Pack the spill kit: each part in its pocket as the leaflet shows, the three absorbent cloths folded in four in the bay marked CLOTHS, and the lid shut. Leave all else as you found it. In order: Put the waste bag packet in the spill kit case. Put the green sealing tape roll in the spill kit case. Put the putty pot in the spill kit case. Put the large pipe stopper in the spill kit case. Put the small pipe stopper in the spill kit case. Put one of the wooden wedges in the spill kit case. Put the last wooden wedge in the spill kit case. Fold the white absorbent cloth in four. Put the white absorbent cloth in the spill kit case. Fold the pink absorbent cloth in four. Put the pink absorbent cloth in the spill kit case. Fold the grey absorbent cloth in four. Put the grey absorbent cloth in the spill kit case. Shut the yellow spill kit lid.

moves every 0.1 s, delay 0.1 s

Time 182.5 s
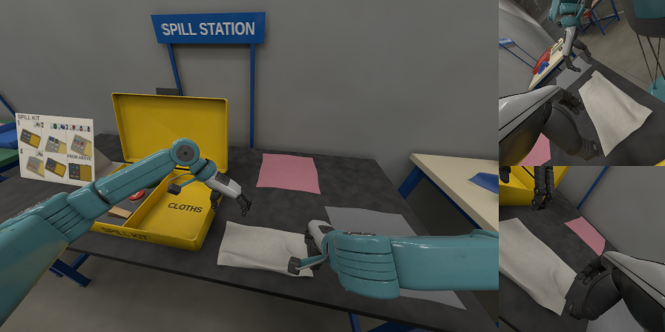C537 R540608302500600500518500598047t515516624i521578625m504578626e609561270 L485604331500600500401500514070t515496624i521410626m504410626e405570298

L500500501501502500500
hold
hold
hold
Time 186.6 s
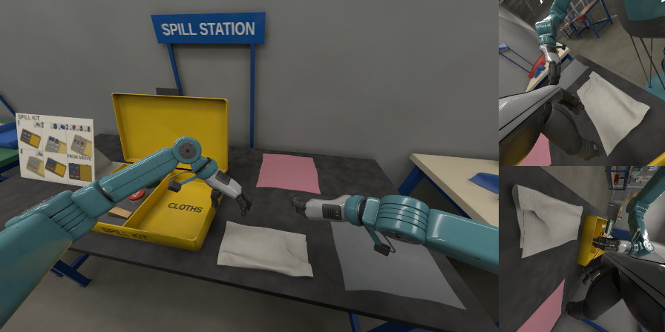C537 R546599332506562579400507502047t515516624i521578625m504578626e624558252 L485604332500600501402500518070t515496624i521410626m504410626e406570298

R495510476471509507500e498498506
R492506474473507507500e497498506
R491502473475505506500e496499506
R491500473477504505500
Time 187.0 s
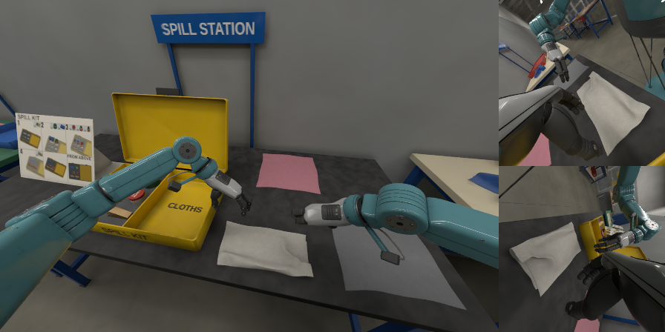C537 R544604320506589546401500513047t515516624i521578625m504578626e623558254 L485604332500600501402500518070t515496624i521410626m504410626e406570298

R492499474479503504500
R493497476481502503500
R494496479484501502500
R495495482486500502500
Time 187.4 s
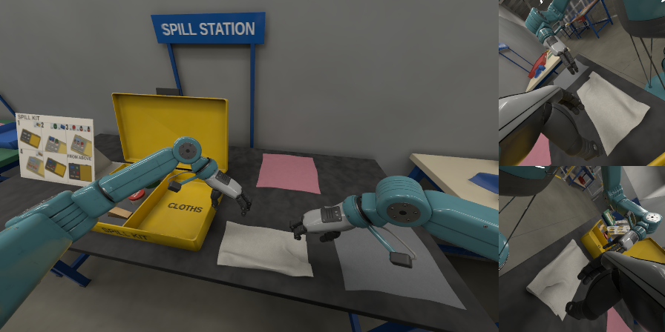C537 R540603308502598518402499518047t515516624i521578625m504578626e622557256 L485604332500600501402500518070t515496624i521410626m504410626e406570298

R496495484488500502500
R497496488491500501500
R497497491494500501500
hold
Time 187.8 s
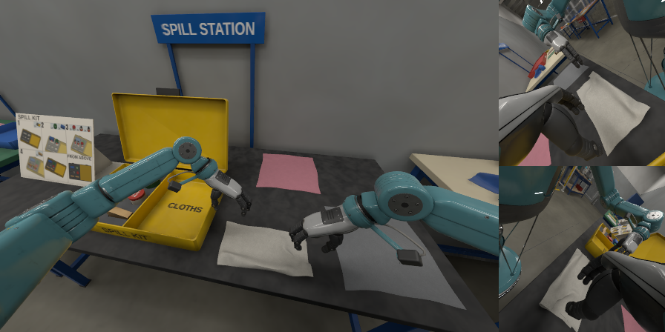C537 R539602302500600502402500518047t515516624i521578625m504578626e621557257 L485604332500600501402500518070t515496624i521410626m504410626e406570298

R499500498498500500500
hold
R500500500
hold
Rt500498501i500502501m500502500
R498501501t500492501i500508501m500508500 L502501500
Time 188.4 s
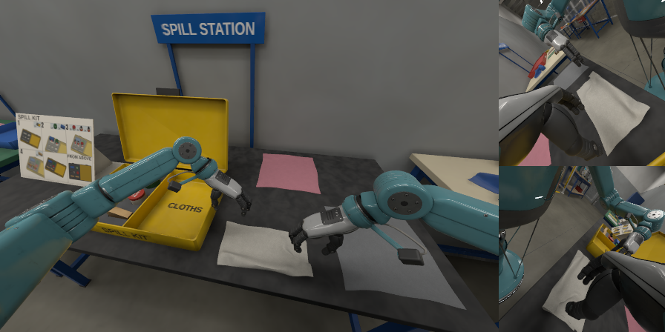C537 R538601301500600500402500518047t515516624i521578625m504578626e621557258 L485604332500600501402500518070t515496624i521410626m504410626e406570298

R495503501t500489500i500511500m500511500 L505502499
R489506501m500509500 L511505497
R483508502 L516507495
R478510503 L520508494
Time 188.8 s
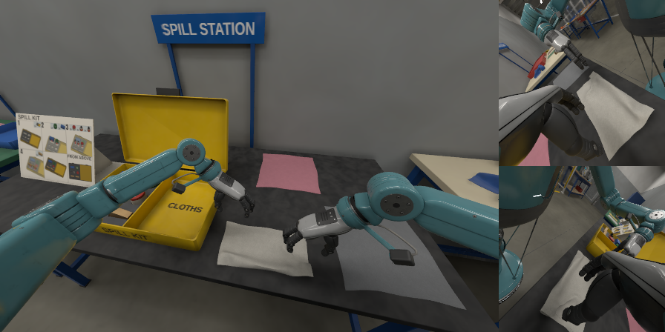C537 R535603301500600500402500518068t515505624i521589626m504589626e619557259 L489605331500600500402500518070t515496624i521410626m504410626e408571299

R476511503 L523509494
R475512503 L525511493
R474512504 L525511493499500500500
R474512504 L524510493
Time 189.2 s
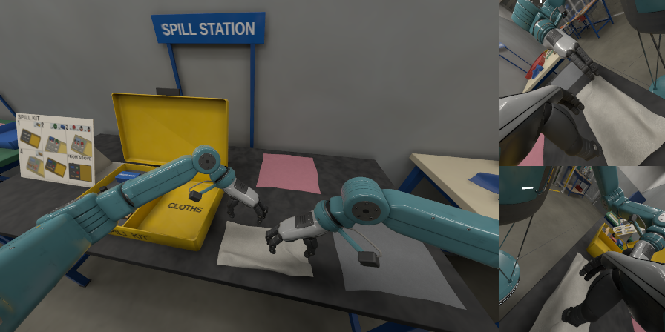C537 R525608302500600499402500518070t515505624i521589625m504589626e613561266 L498609328500600500402500518070t515496624i521410626m504410626e414574300

R474513503501500501500 L524511493
R476515503 L523513494
R479517503 L520516495
R484522502 L515520496
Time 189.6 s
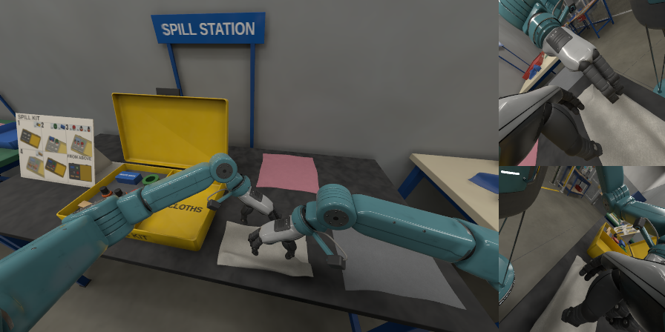C537 R514614304500600500402500518070t515505624i521590625m504590626e605565272 L508615326499600499402500518070t515496624i521410626m504410626e422577302

R489525502 L509524497
R494523501 L505523498e502507497
R498519500 L502518500
R500513500 L500512501
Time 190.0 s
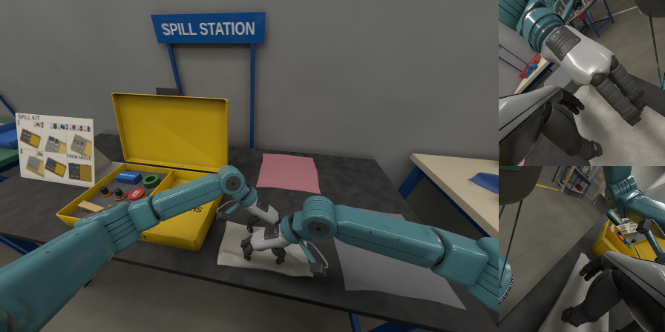C537 R510623304500600500402500518070t515505624i521590625m504590626e600571273 L512624324500600499402500518070t515496624i521410626m504410626e426580300

R500507500 L499507500
R500503500 L499504500
hold
L500500500500499500500
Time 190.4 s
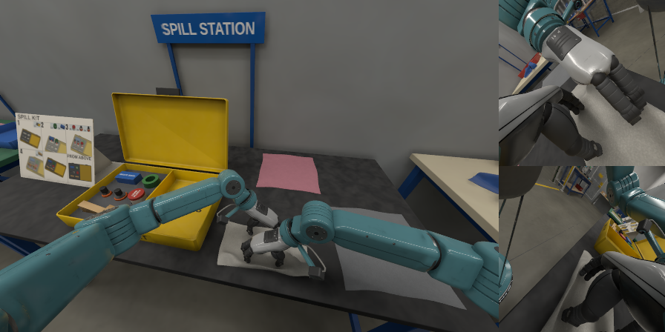C537 R510626305500600500402499518070t515505624i521590625m504590626e599573273 L512627325500600500402500518070t515496624i521410626m504410626e426582300

hold
hold
hold
R500502500 L500501500
R500504500 L500503500
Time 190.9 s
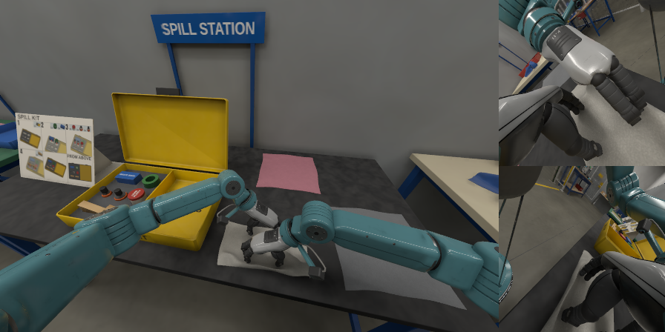C537 R510626305499600500402499518070t515505624i521590625m504590626e599573272 L512627324500600500402500518070t515496624i521410626m504410626e426582300

R500505499 L500504500
R500505500 L500503500
R500504500 L500503500
R501505500t500499500 L500504500
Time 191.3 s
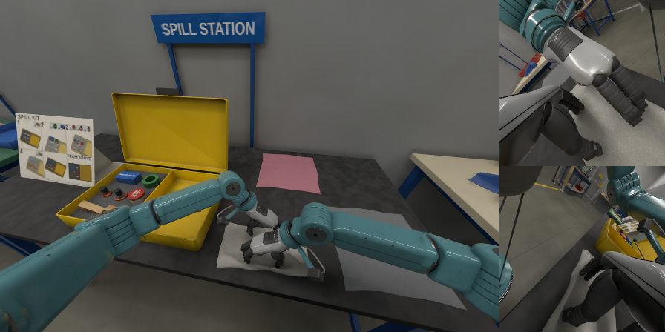C537 R510628305499600500402499518070t515505624i521590625m504589625e599574272 L512628325500600500402500518070t515496624i521410626m504410625e426582300

L500504500
R501504500
Rm500501500
Rt501499501 L499504500
hold
Rm500502500
Rt501499500 Lm499499500
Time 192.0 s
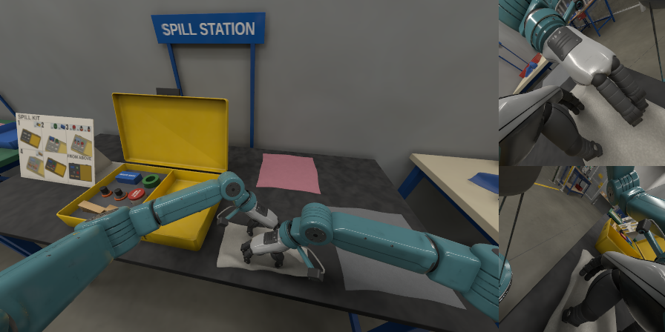C537 R510628305499600501402499518070t515504625i521590625m504589625e599574272 L512628325501600500402501518071t515496624i521410626m504411625e426582299

Rt501498500m500500501
Rt501504500i500496500m500498500 L500504500t500497500i500501500m500502501
Rt501515500i500489500m500494500 Lt500494500i500504500m500505501
Rt502528497i499482499m500490499
Rt502534495i499479498m500487499 Lt500495500i500504500m500505500
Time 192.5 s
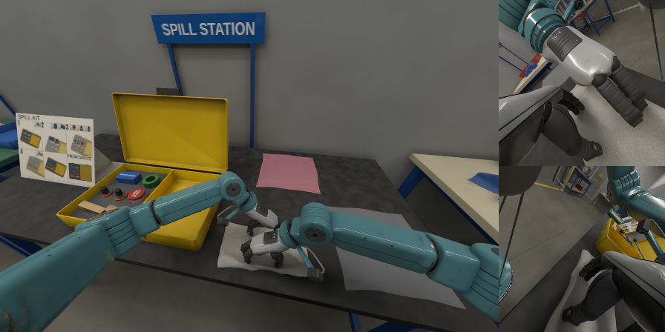C537 R510628305500600501402499518065t515506625i521585625m504587625e599574273 L512628325501600500402501518068t515495624i521412626m504412625e426582300

Rt503531492i500480496m500485498 L498505501t500495500i500504500m500505500
Rt502523492i500481495m500484497 Lt500495500i500504500m500505500
Rt502515494i500484496m500486498 Lt500495500i500505500m500505500
R501503500t501511497i500487497m500489499 L499504500t500495500i500505500m500505500
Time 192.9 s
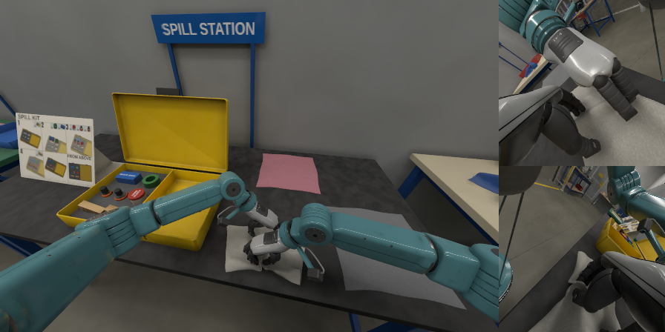C537 R510628305499600501402499518009t517541619i521562622m504569623e599574272 L512628325501600500402501518059t515490624i521417626m504416625e426582299

Rt502511496i500487496m500492499 Lt499495500i500505500m500505500
R501504500t502512496i499487496m500493499 Li500505500m500504501
Rt503514494i499486495m500492498 Lt499496500i500505500m500504501
Rt503515494i499485495 L499505501t500496500i500505500m500505500
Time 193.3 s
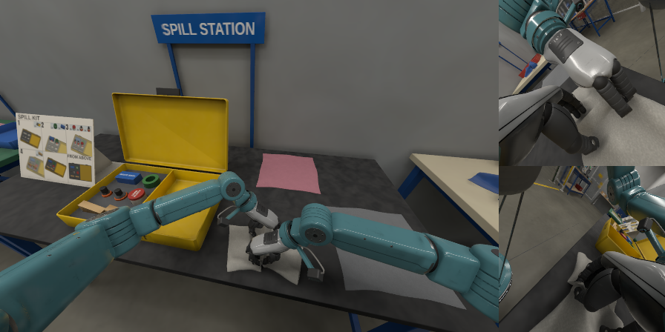C537 R510628305499600501402499518001t515543619i521558623m504561623e599574272 L512628324500600500402500518049t515486624i521422626m504421625e426582300

R501505500t503516493i500484494m501491498 Lt500496500i500506500m500505500
Rt503517493 Lt500496500i500506500m500505500
Rt503518492i499483493m501491497 Lt500496500i500506500m500504500
R502505499t503519492m500490497 L499504500t500496500i500506500m500504500
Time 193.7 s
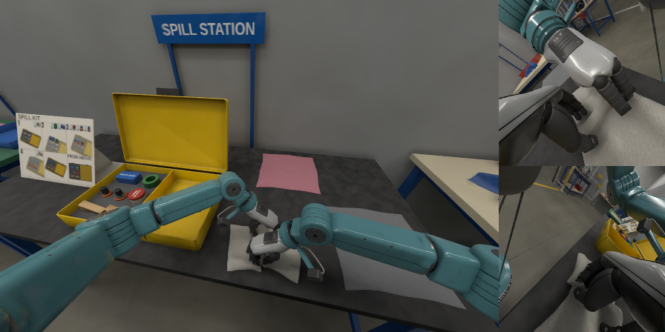C537 R510628305499600501402499518001t515542620i522557624m505559624e599574272 L512628325500600500402500518040t515483624i521427626m504427625e426582300

Lt500496500i500507499m500504500
R502504500i499482493 Lt500495500i500507499m500504500
Rt504520491m500490496 Lt500495500i500506500m500504501
R501505500 Lt500495500i500505500m500504500
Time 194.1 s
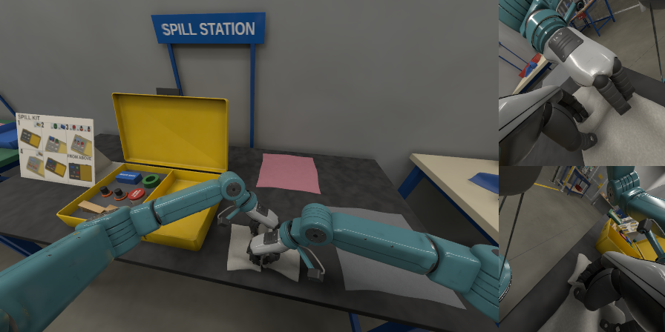C537 R510628305499600501402499518001t515542620i520557624m504558624e599574272 L512628325500600500402500518031t515480624i521434625m504433625e426582300

Ri500481492m501490496 L499505501t500495500i500505500m500504500
Rt504521491 Lt500495500i500506500m500505500
Rm501489496 Lt500494500i500506500
Rt504522490 L499504500t500494499i500507499m500504500
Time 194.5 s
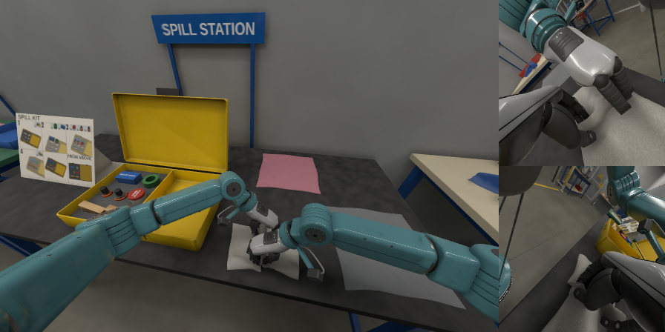C537 R509628305499600501402499518000t514542621i520557625m504558625e599574272 L512628325500600500402500518022t516475625i521438626m504438625e426582300

R502505500i500480491m500489495 Lt499494500i500508499m500505500
Lt499494500i500507499
R502505500 Li500506500m500504500
L499505501t500493499i500506499m500505500
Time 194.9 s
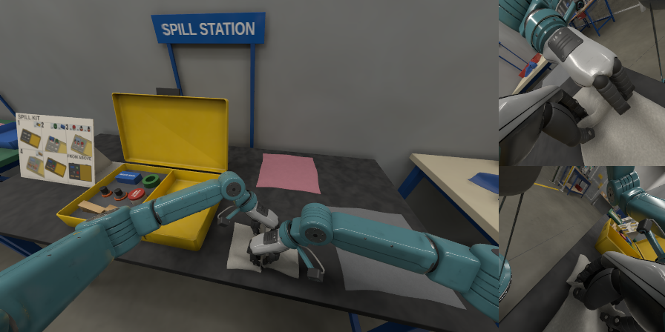C537 R509628305499600501402499518000t516542621i523556625m504558625e599574272 L512628324500600500402500517011t515470625i522445626m505443625e426582300

Rt503523489 Lt500492499i500507498
L499504501t500497499m500505500
Lm500505500
Lm500505500
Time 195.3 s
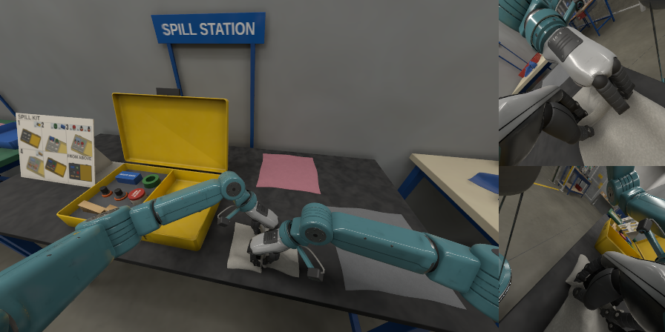C537 R510628305499600501402499518000t516542621i524556625m504558625e599574272 L512628325500600500402500518004t516468625i522450625m504448625e426582300

Rm500488495 L499504500t500493498i499502499m500501499
Lt501480494i498509496m500504497
Lt503469488i497517492m500507495
Lt503466485i497520490m501509495
L499504501m501510495
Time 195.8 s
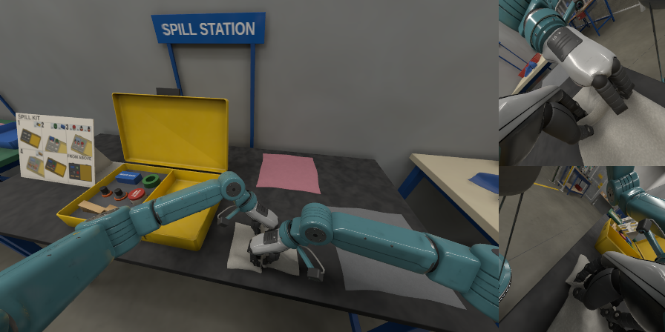C537 R510628305499600501402499518000t516542621i524556625m503557625e599574272 L512628325500600500402500518001t516466624i522451625m504450625e426582300

hold
Lt503466485i497521490
Li497521489m500510494
L500505501m500511494
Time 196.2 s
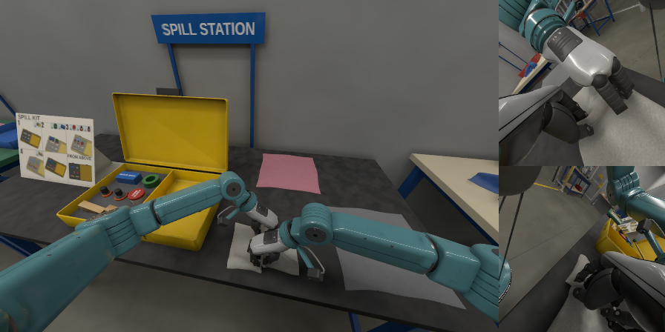C537 R509628305499600501402499518000t516542621i524556625m503557625e599574272 L512628325500600500402500518000t516466625i521451625m505450625e426582300

Lt504465484i497522489
L499504501
hold
Lt504464484m503511495
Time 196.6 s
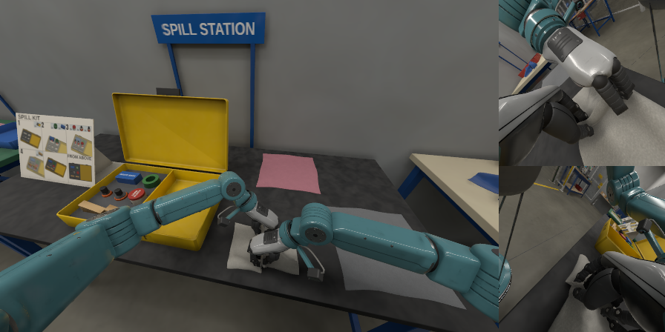C537 R509628305499600501402499518000t516542621i524556625m503557625e599574272 L512628324500600500402500518000t515466625i521452625m502451625e426582300

hold
hold
Lt504463483i497522488
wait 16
R502503500 L499503501
R502500500 L499500501
R501495500 L499495501
R500489499t503524489 L499490501m503511494
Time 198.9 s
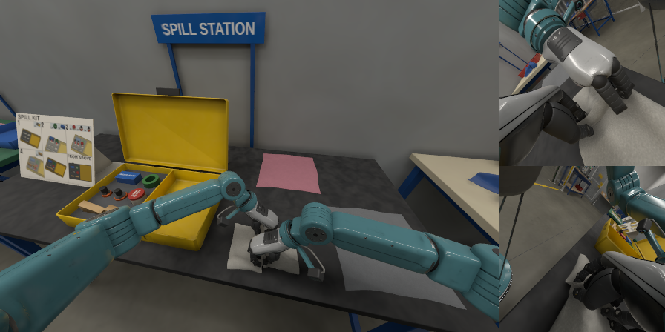C537 R510628305499600501402499518000t516542621i524556625m503557625e599574272 L512628324500600500402500518000t515466625i521451625m502452625e426582299

R500484499500501499500 L500485500
R500482500i495480491 L501482500
R500482501m502488494 L500481500
R499482500 L500482500500501500500
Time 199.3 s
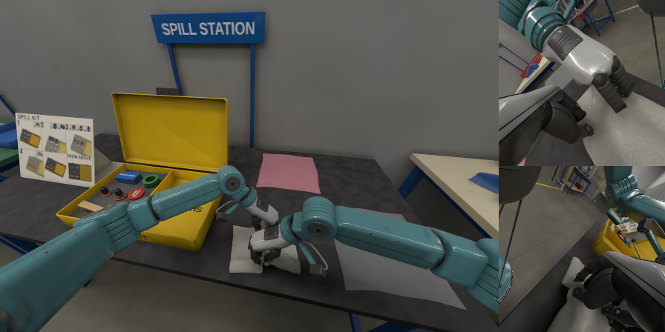C537 R510622304500600501402500519000t516542622i524557625m503557626e600571273 L512622324500600500402500517000t515466625i521451625m504451626e425580301

R499482500t504525488i497479490 L500482500
R500481500499500500500 L500482500
R500482499 L500482501
R500482500 L501483500
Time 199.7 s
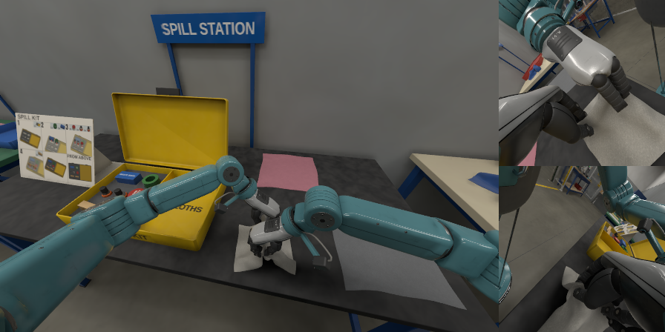C537 R510614304500600500402500519000t514542622i520557625m504556625e600567275 L512614325500600500402500518000t515466625i521451625m504451626e425577302

R499485500 L501485500
R500488500500500499500 L500488500
R500492500 L500492500
R500495500 L500495500
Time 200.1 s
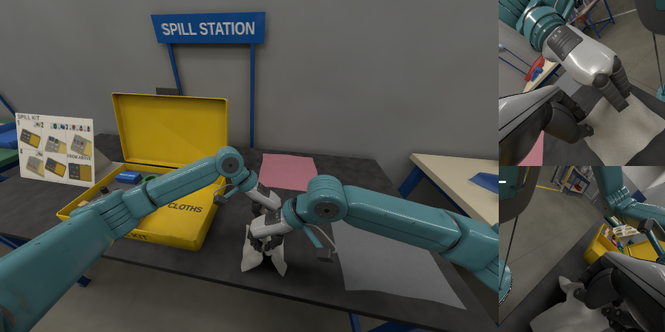C537 R510607304501600500402501519000t514542622i519557625m504556625e600564276 L512607325500600500402500518000t515466625i521451625m504451626e426574304

hold
hold
L500500501
hold
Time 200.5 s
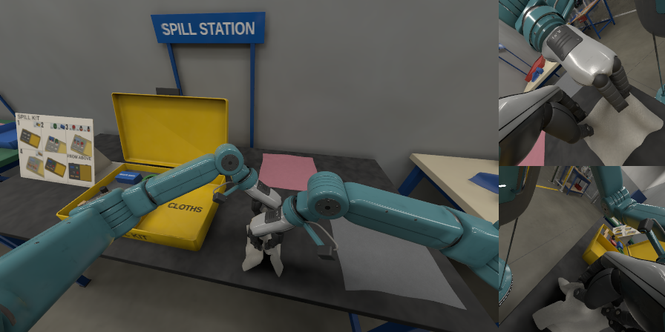C537 R510606304501600500402501519000t514542622i519557625m504556625e600563276 L512606325500600500402500518000t515466625i521451625m504451626e426574304

L500500500
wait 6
R500498500 L500498500
R500495500 L500494500
R499489500 L500489500
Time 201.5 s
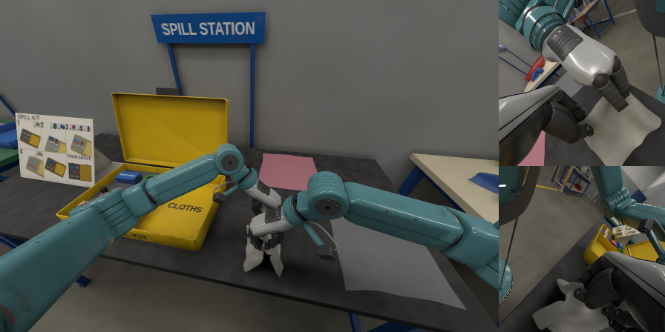C537 R510606304501600500402501519000t514542622i519557625m504556625e600563276 L512606325500600500402500518000t515466625i521451625m504451626e426573304

R499484500 L500485500
R500481500e501487503 L500481500
R500479500 L500478500
R500477500500500501500 L500477500
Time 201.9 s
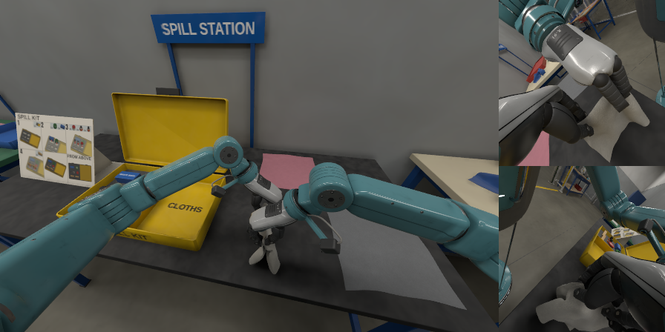C537 R510600304501600500402501518000t514542622i519557625m504556625e600560277 L512600325500600500402500518000t515466625i521451625m504451626e426571305

R499477500 L500477500
R500478500 L501477500
R500477500 L501477500
R500477500 L500477500
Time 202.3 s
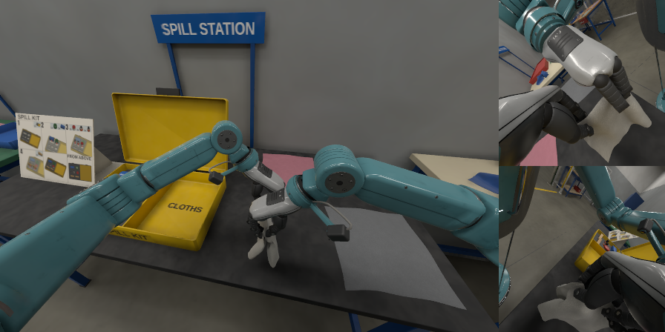C537 R509590304500600500402500518000t514542622i519557625m504556625e600555279 L512590325500600500402500518000t515466625i521451625m504451626e427566307

R500478500 L500477500
R500482500 L500481499
R500485500500499500500 L500485500e500489503
R500490500 L500490500
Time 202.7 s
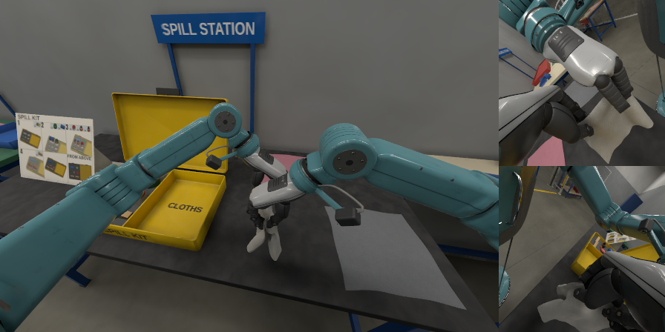C537 R509581304500600500402500518000t514542622i519557625m504556625e599550280 L512580325500600500402500518000t515466625i521451625m504451626e429561309

R499494500 L500494500
L500497500
R500499500
hold
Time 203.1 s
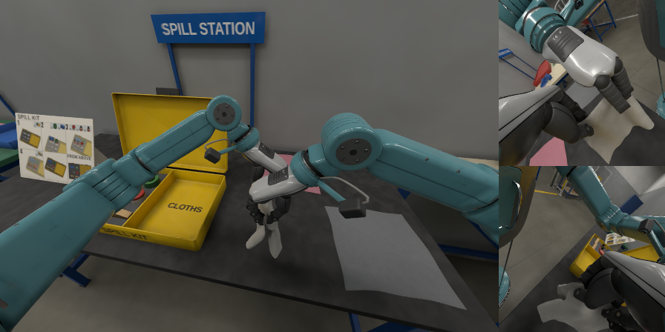C537 R509578304500600500402500518000t514542622i519557625m504556625e599548280 L512577324500600500402500518000t515466625i521451625m504451626e429559310

hold
hold
hold
hold
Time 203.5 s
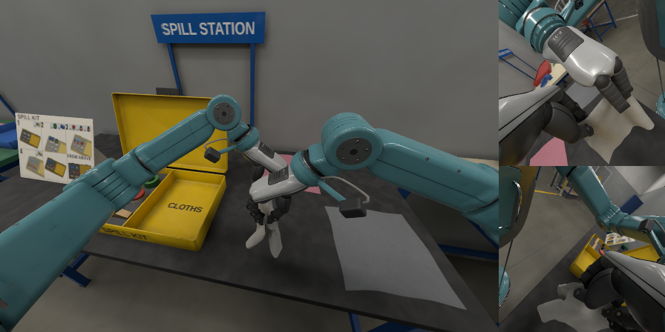C537 R509577304500600500402500518000t514542622i519557625m504556625e599548280 L512577325500600500402500518000t515466625i521451625m504451626e429559310

hold
hold
hold
hold
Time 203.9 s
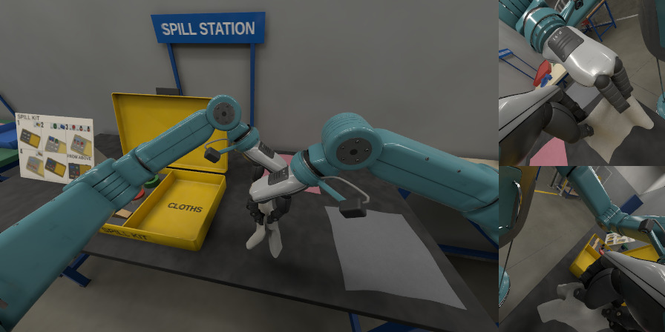C537 R509577304500600500402500518000t514542622i519557625m504556625e599548280 L512577324500600500402500518000t515466625i521451625m504451626e429559310

hold
hold
hold
hold
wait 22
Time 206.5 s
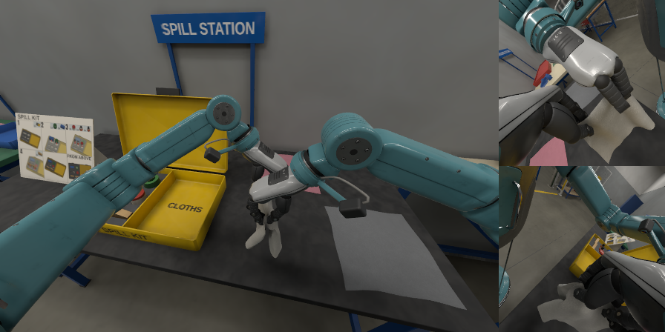C537 R509577304500600500402500518000t514542622i519557625m504556625e599548280 L512577324500600500402500518000t515466625i521451625m504451626e429559310

hold
hold
hold
hold
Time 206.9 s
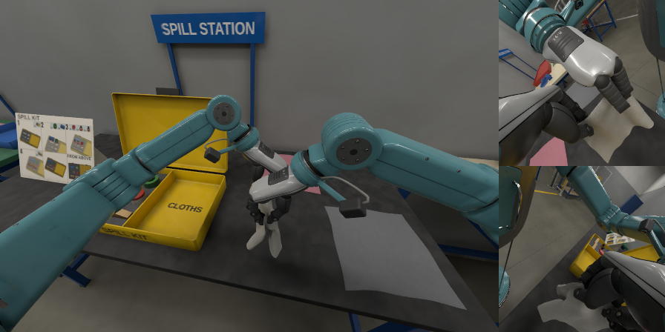C537 R509577304500600500402500518000t514542622i519557625m504556625e599548280 L512577324500600500402500518000t515466625i521451625m504451626e429559310

hold
hold
hold
hold
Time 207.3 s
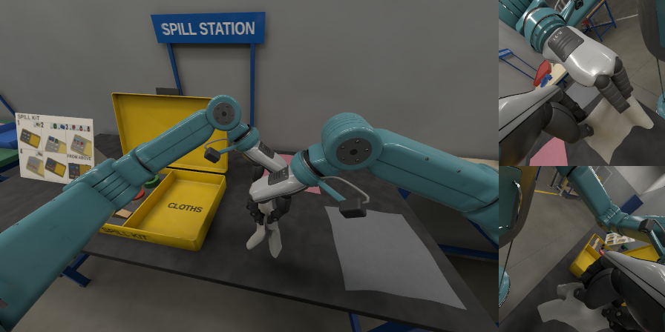C537 R509577304500600500402500518000t514542622i519557625m504556625e599548280 L512577324500600500402500518000t515466625i521451625m504451626e429559310

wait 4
B501503500
B506511500
B513522500
B520534500
B525543500
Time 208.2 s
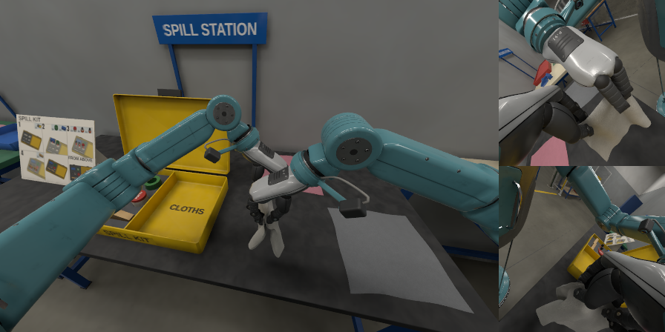C537 R509577304500600500402500518000t514542622i519557625m504556625e598549281 L512577325500600500402500518000t515466625i521451625m504451626e428559310

B528548500
B529551500
B528550500
L500500500 B526546500
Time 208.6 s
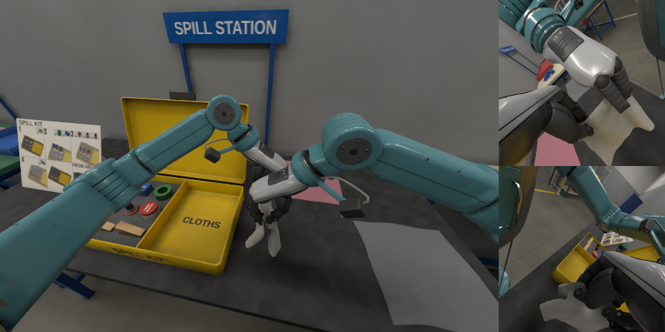C537 R509577304500600500402500518000t514542622i519557625m504556625e599548280 L512577325500600500402500518000t516466625i521451625m504451626e429559310

B522538500
B516528500
B510517500
hold
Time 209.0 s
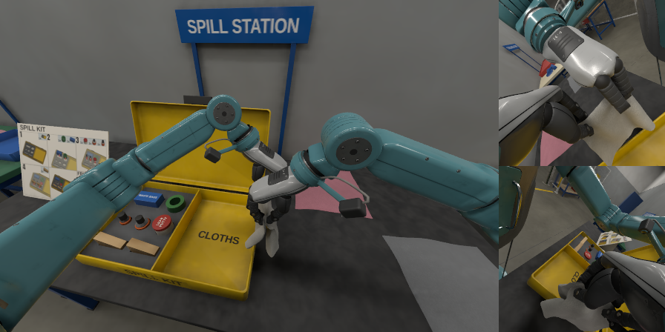C537 R509578304500600500402500518000t514542622i519557625m504556625e599548280 L512577324500600499402500518000t516466625i521451625m504451626e429559309

hold
hold
hold
hold
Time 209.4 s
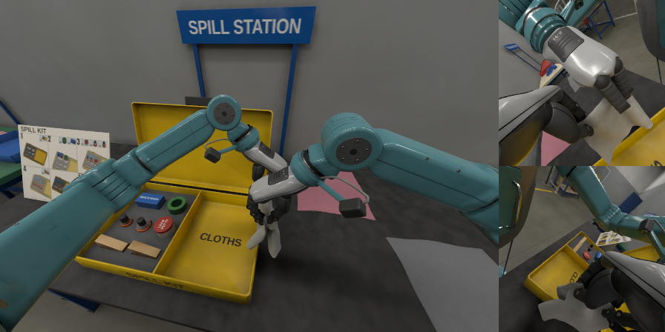C537 R509577304500600500402500518000t514542622i519557625m504556625e598548280 L512577325500600500402500518000t516466625i521451625m504451626e428559310

hold
hold
hold
hold
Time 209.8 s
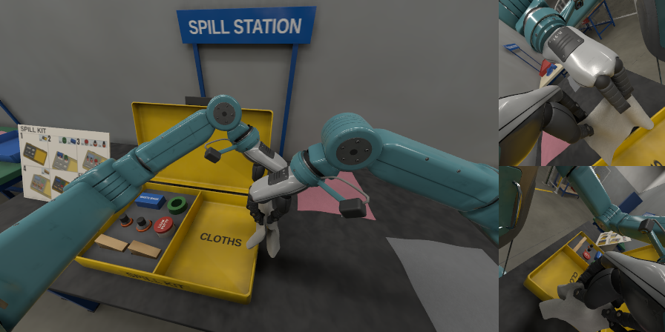C537 R509577304500600500402500518000t514542622i519557625m504556625e599548280 L512577324500600500402500518000t516466625i521451625m504451626e429559310

hold
hold
hold
hold
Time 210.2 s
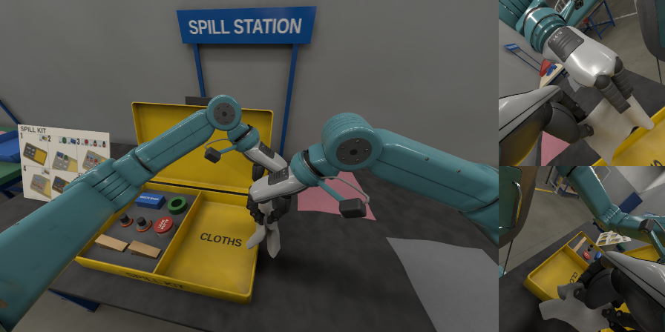C537 R509577304500600500402500518000t514542622i519557625m504556625e599548280 L512577324500600500402500518000t516466625i521451625m504451626e429559310

hold
hold
hold
hold
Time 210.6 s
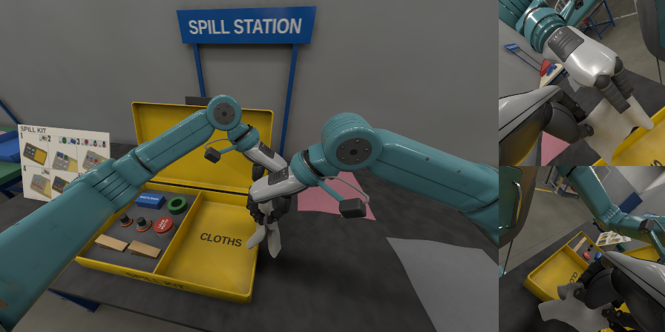C537 R509577304500600500402500518000t514542622i519557625m504556625e599548280 L512577324500600500402500518000t516466625i521451625m504451626e429559310

hold
hold
hold
hold
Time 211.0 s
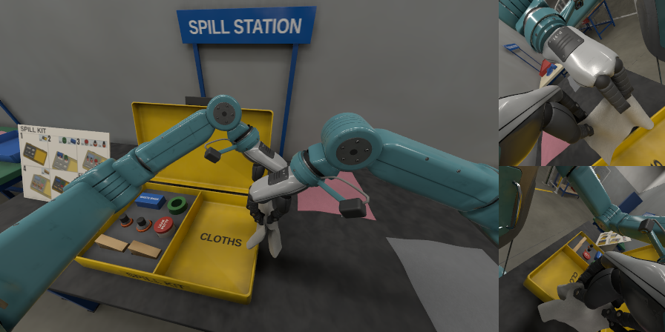C537 R509577304500600500402500518000t514542622i519557625m504556625e599548280 L512577324500600500402500518000t516466625i521451625m504451626e429559310

hold
hold
hold
hold
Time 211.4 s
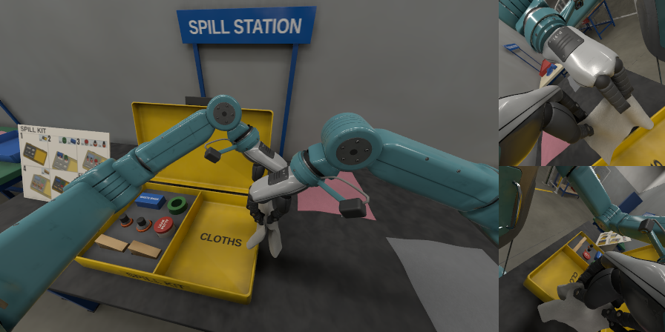C537 R509577304500600500402500518000t514542622i519557625m504556625e599548280 L512577324500600500402500518000t516466625i521451625m504451626e429559310

hold
hold
hold
hold
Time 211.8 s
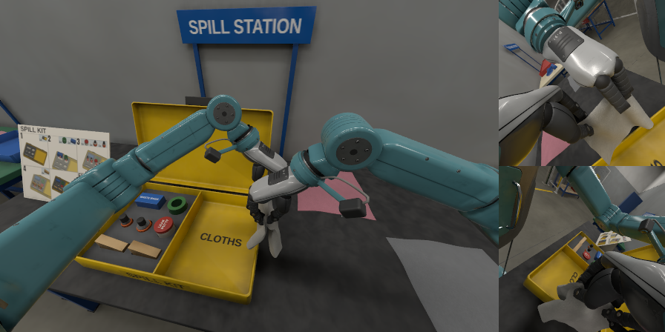C537 R509577304500600500402500518000t514542622i519557625m504556625e599548280 L512577324500600500402500518000t516466625i521451625m504451626e429559310

hold
hold
hold
hold
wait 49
